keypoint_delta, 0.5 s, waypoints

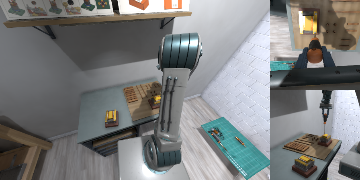R 241 481 548, 0 100 -1, -41 1 91, 31. Base. Camera 749, 0 73 68, 100 0 0

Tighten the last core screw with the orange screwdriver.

R499503497478501506522501496
